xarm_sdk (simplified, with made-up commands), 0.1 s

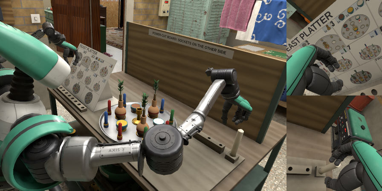R 700 -394 191, 0 4 -100, 91 -42 -1, 34, tips 15 22 124, 24 71 125, 7 71 126, -10 40 66, -22 39 60. L 449 459 210, -1 1 -100, -99 -12 1, 25, tips 15 -27 124, 23 -67 126, 7 -67 125, -10 -40 66, -22 -39 60. Base. Camera -29 -672 620, 61 65 -45, 75 -65 7
right.set_servo_cartesian([700.1, -394.3, 191.2, -179.1, -1.9, 65.2])
right.set_gripper_position(298)
right.move_thumb(15.2, 22.4, 124.4)
right.move_index(24.1, 70.8, 125.4)
right.move_middle(6.8, 71.3, 125.6)
right.move_ring(-10.1, 39.8, 65.7)
right.move_little(-21.7, 39.0, 59.8)
left.set_servo_cartesian([449.4, 459.3, 209.9, 179.5, 0.4, -83.1])
left.set_gripper_position(223)
left.move_thumb(15.2, -26.7, 124.4)
left.move_index(23.4, -67.2, 125.6)
left.move_middle(6.5, -66.7, 125.5)
left.move_ring(-10.2, -40.3, 65.6)
left.move_little(-21.7, -38.8, 59.6)
base.move(0.0, 0.0, 0.0)

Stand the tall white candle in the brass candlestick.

right.set_servo_cartesian([720.5, -422.7, 192.2, -179.9, -0.2, 64.7])
right.move_thumb(15.4, 22.4, 124.3)
right.move_ring(-10.2, 40.0, 65.1)
right.move_little(-21.5, 39.2, 59.6)
left.set_servo_cartesian([449.2, 459.5, 210.2, 179.4, 0.4, -83.2])
left.set_gripper_position(228)
left.move_thumb(15.4, -26.8, 124.4)
left.move_index(23.8, -67.4, 125.6)
left.move_middle(6.6, -66.7, 125.5)
left.move_ring(-10.3, -40.3, 65.7)
left.move_little(-21.3, -39.3, 59.2)
base.move(0.0, -0.1, 0.0)
